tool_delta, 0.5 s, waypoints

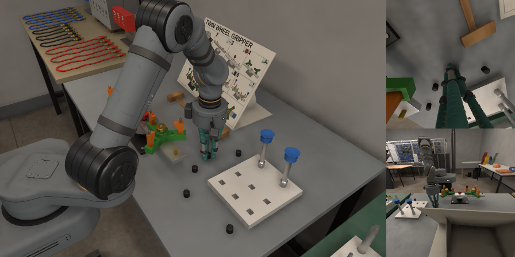R 46 657 688, 0 100 0, 66 0 75, 17. Base. Camera 1523, 0 63 78, 100 0 0

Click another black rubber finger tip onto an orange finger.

R518502401500500500491 B500500500
